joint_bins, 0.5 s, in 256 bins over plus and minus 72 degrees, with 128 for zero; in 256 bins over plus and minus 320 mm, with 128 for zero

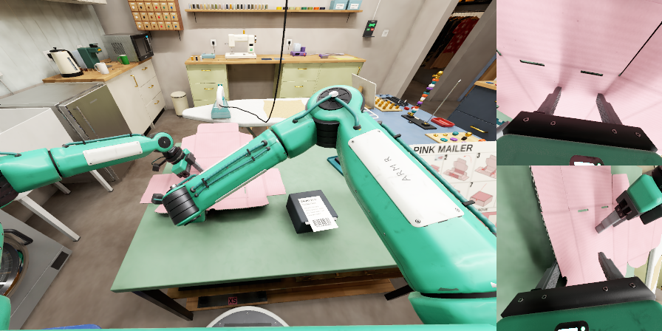R joints 104 -8 -111 107 59 -80 29, 490 152 50, 63 4 -77, 77 6 64, 74. L joints 91 49 -103 92 114 -56 128, 636 202 18, 4 -50 -87, 100 7 1, 69. Torso joints 525. Base. Head -1 41. Camera 137 1 524, 75 -1 -66, -1 -100 0

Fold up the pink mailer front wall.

130 133 134 117 144 135 107 116 128 128 128 128 128 128 128 165 128 128 128 128 128 128
